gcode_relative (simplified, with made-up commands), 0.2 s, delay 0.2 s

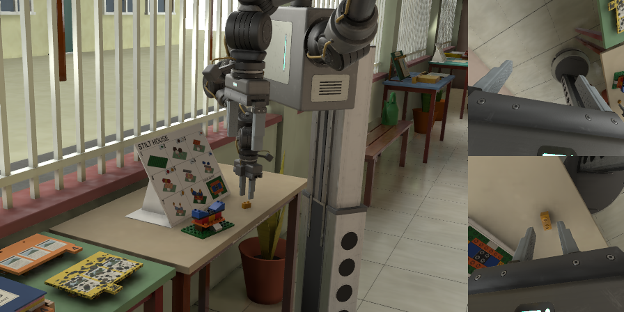R 50 -308 53, 0 0 -100, -25 97 0, 38. L 427 468 466, 0 0 -100, 0 -100 0, 110. Base. Camera 894 1481 725, -39 -88 -26, -92 39 4

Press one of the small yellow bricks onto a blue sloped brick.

T1 G91 G1 X-1.5 Y0.0 Z-12.0
